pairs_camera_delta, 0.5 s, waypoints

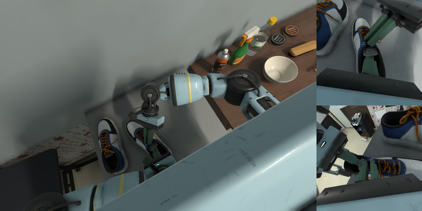R -43 147 631, -8 94 33, -84 -24 49, 8. L -12 191 631, -22 -33 92, 88 -47 4, 0. Base. Camera 744, -11 -33 -94

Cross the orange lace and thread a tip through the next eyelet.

R: position x=-1 y=+1 z=+2 grip=-8 | L: position x=+0 y=+0 z=-1 rotation rx=+0.1 ry=+0.0 rz=+0.0 grip=+1 | base forward=+0 left=+0 turn_left=+0.0
